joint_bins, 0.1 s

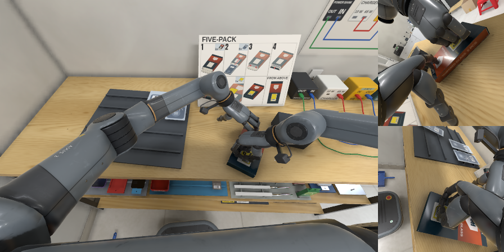R joints 5 104 -31 129 -78 35 165, 347 -219 30, -22 -1 -98, 72 68 -17, 0, tips 18 44 107, 25 55 108, 6 45 63, -14 43 56. L joints 67 5 -61 49 -81 65 92, 491 -228 27, 14 -17 -98, 59 81 -5, 96, tips 17 28 115, 31 -121 114, 6 -121 116, -20 -122 112. Torso joints 637. Base. Head -4 53. Camera 124 -5 534, 60 -4 -80, -7 -100 0

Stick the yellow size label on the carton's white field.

128 127 127 127 127 128 128 0 128 128 128 128 128 128 128 128 128 128 128 128 128 128 128 128 128 128 128 255 128 128 128 128 128 128 128 128 128 128 128 128 128 128 128 128 128 128
